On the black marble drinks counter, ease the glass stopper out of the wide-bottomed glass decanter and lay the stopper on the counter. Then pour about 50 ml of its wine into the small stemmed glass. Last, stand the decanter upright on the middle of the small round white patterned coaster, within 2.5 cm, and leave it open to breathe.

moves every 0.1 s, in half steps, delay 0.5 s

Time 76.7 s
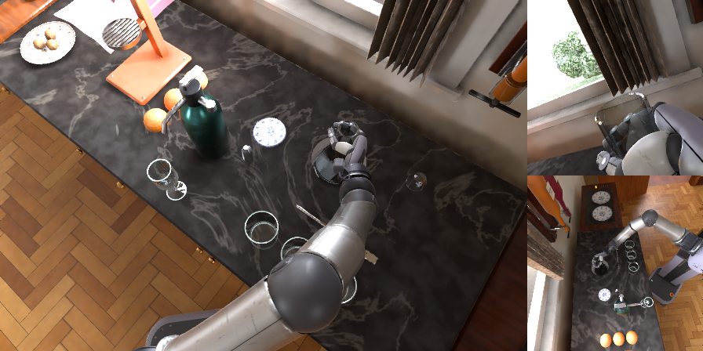C566 R531669352440527575578500562000t513534601i517551602m504540602r490553601e508609260

R431462531453518483500
R429468525453518483500
R425468518455520481500e467468492
R422466505453520480500e480474483
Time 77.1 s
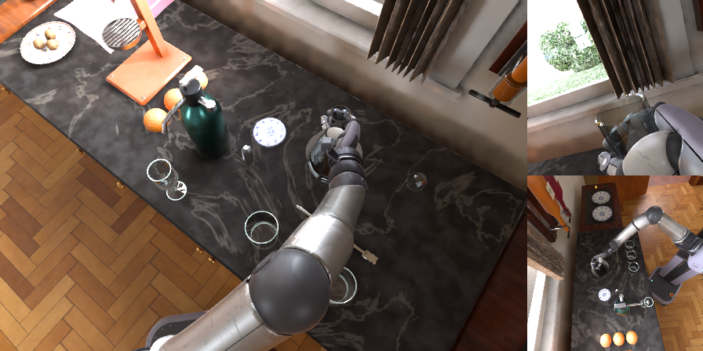C566 R525661356445537575582504558000t512534601i517551602m504541602r490552600e502601259

R418468492455520478500e477476486
R411474477453520480500e465474491
R408478464455520478500e449472497
R404478454453520477500e435470498
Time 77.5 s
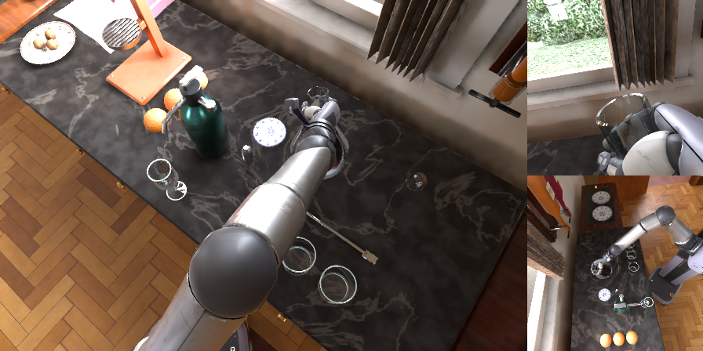C566 R515657362456558568587511548000t512534601i517551602m504541602r490552600e488590263

R402480442455520476500
R397484431455518476500
R390492423454518474500
R384500418456516474500t502519491m500496499r500495498
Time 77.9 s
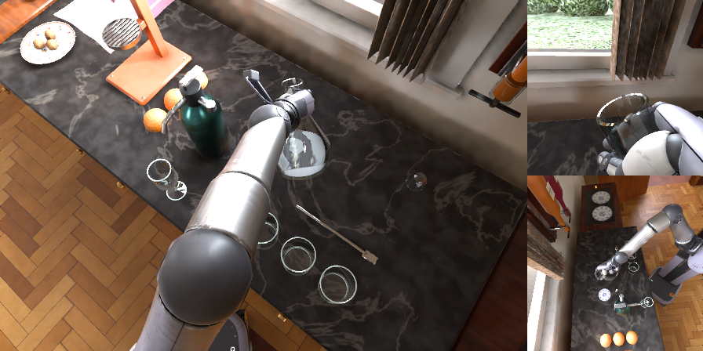C566 R503654361470577557593511534000t513534601i517551602m504541602r490553601e482585261

R380510417459512475500
R380520417462508475500
R381530418468502475500
R381538421471498475500
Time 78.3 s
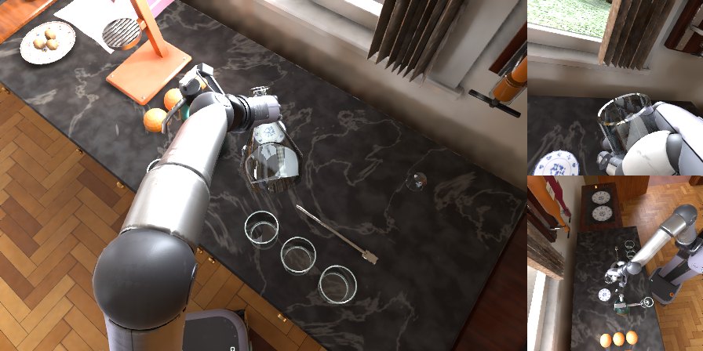C566 R489652353486590541597505522000t513534601i517551602m504541602r490553601e470580260

R382548422476494476500
R383554424476492476500t500519492r500495498
R386560424472490474500e432524522
R396556429465490475500e459532541
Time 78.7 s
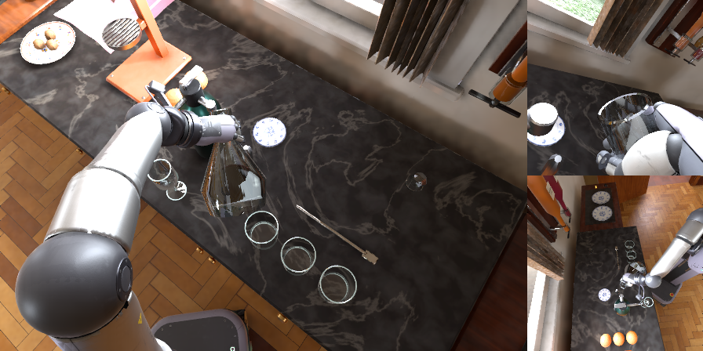C566 R470654340501597525599495515000t514534601i517551602m503541603r491552601e456577259

R412548439459492475500e478536554
R435534456458494479500
R460522469456496483500
R477512480463498488500t498520492i501496500r499494497
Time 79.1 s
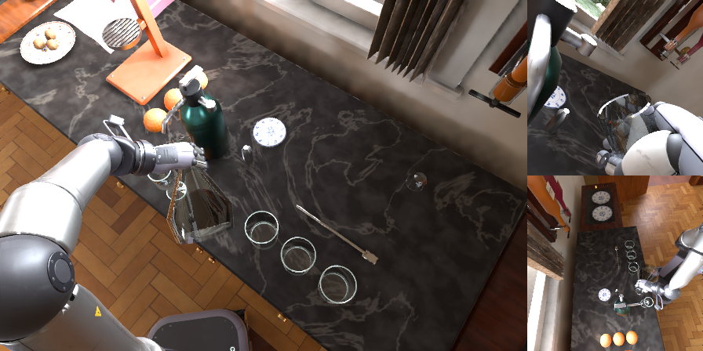C566 R455661329512598516597485518000t515534601i517551602m503541603r491552601e441577258

R489502488472498492500
hold
hold
hold
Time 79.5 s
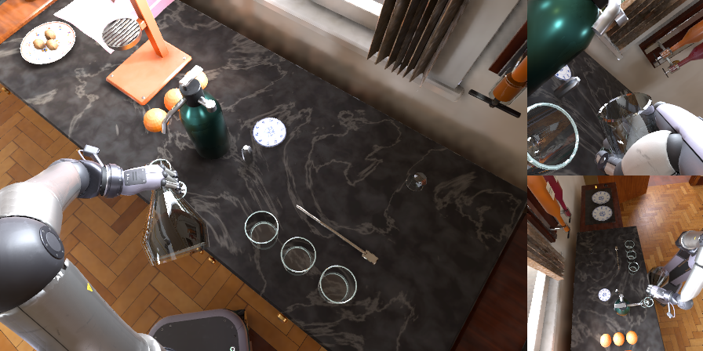C566 R440670319525597502594475525000t515533601i517551602m503540603r491552601e435582264

R499494498
hold
R500498497489500496500t498521491i500494498m501498499
R500502497482500495500
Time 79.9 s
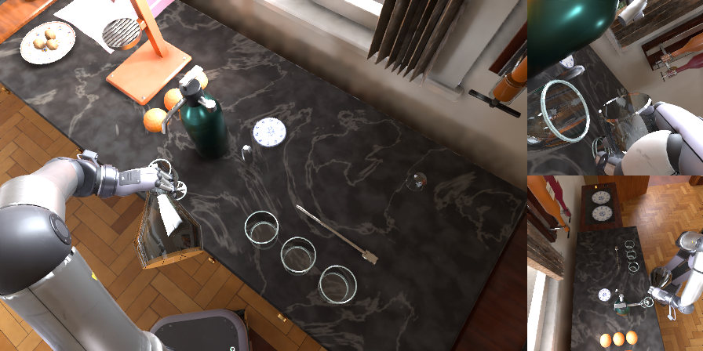C566 R438672317530595489592474530001t515533602i517552603m503540603r491551601e434585268

R500500497477500491500
R500494497474500491500
R499488496474500491500
R497486497475500493500
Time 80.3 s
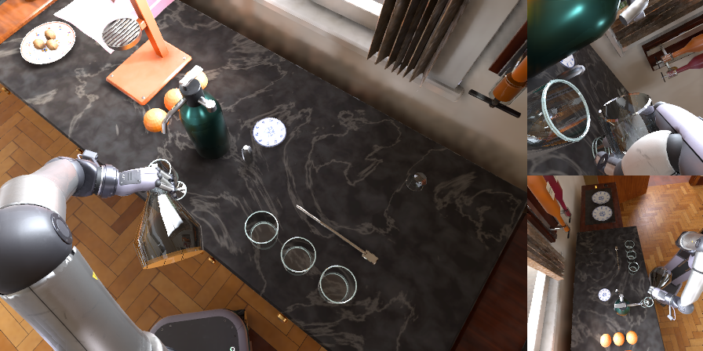C566 R438673317530595488592475530001t515533602i517552603m503540603r491552601e434585268

R497488497478500493500t497520491i500496499m500497499
R497488497480500496500
R497490497483500496500
R497490497
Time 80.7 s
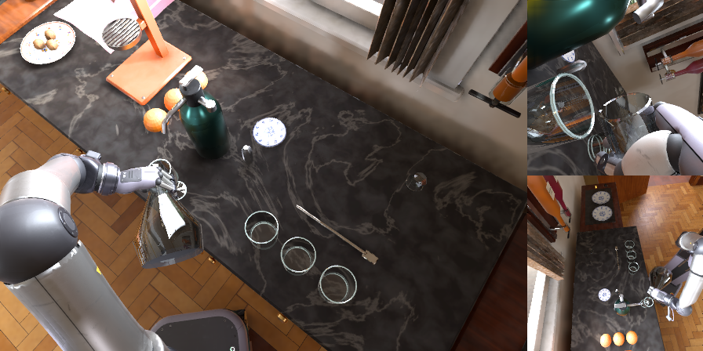C566 R438673316533592479591474532001t515533602i517551602m504541603r491552601e434587271

hold
hold
hold
hold
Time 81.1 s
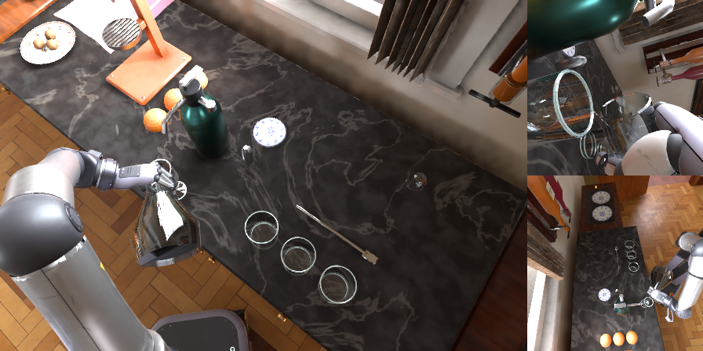C566 R438672316536589471590475535000t514533602i517551602m504541603r491552601e434589273

Rt497519492r500493496
R500494494
hold
hold
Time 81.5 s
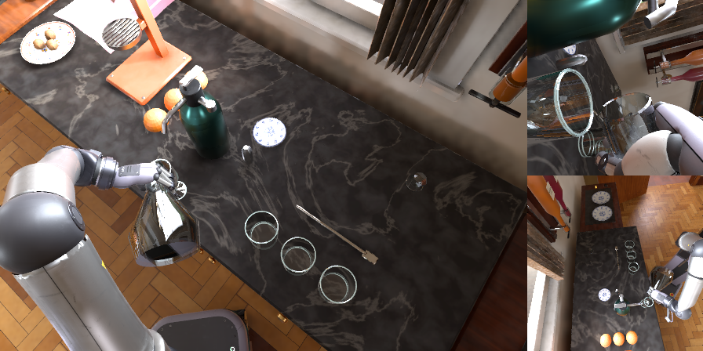C566 R438672316536588469590475535000t514533602i517551602m504541603r491552601e434589273

R499492496493500498500
R497492497492500497500
hold
R497494497492500497500
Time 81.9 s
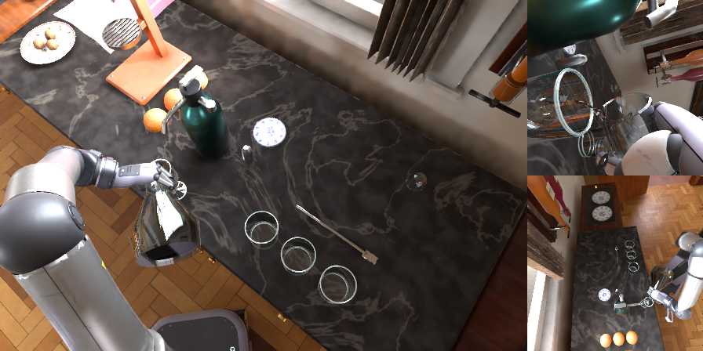C566 R438672316536588469590475535001t514533602i517551602m504541603r491552600e434589273

hold
hold
hold
hold
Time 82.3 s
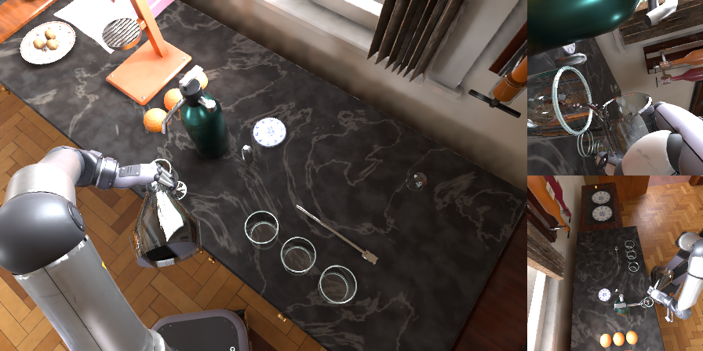C566 R439672315536588469590475535001t514533602i517551602m504541603r491552600e434589273

R497492497492500499500
R497492497490500498500
R499492498487500498500
R499492498489500496500t496519492i501497500
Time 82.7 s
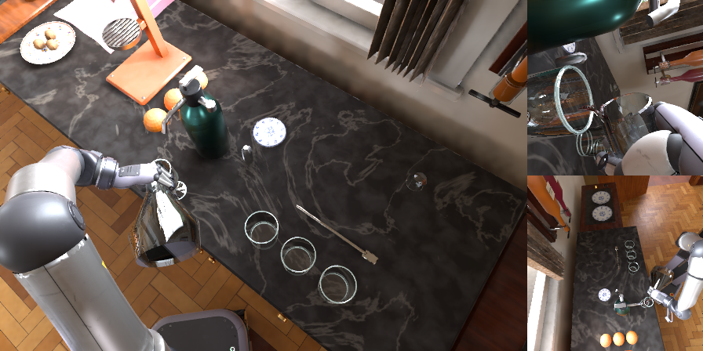C566 R439672315537587468590475536001t514533602i517551602m504541603r491552600e434590274

R499490498489500496500
R497490497489500496500
hold
hold
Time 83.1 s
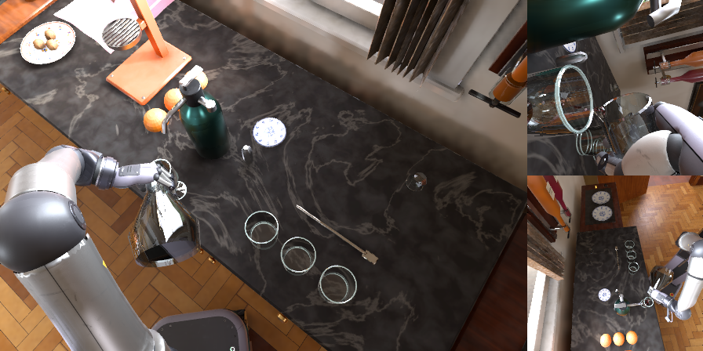C566 R438672315537587466590476536001t514533602i517551602m504541603r491552600e434590274

hold
hold
hold
hold
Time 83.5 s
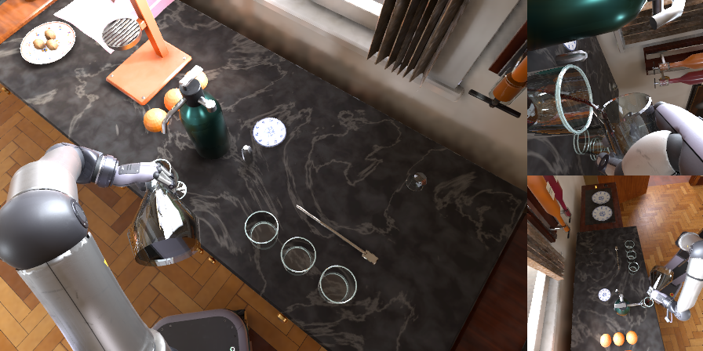C566 R439671315538585464590476537001t513533602i518552603m504541603r491552600e434590274

hold
hold
hold
R499492498493500498500
